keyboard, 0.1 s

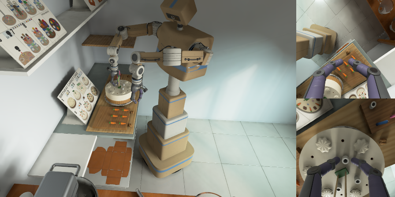R -260 920 1361, 0 100 0, 55 0 83, 26, tips 0 -22 146, 0 21 147. L -53 772 947, 0 100 0, -66 0 -75, 12, tips 0 15 146, 0 -14 147. Base. Camera 1893, 2 62 78, 100 -3 0

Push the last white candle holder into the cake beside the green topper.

R> a1 r10 w3 q1 z2 thumb 0 -1 0 index 0 1 0 L> x1
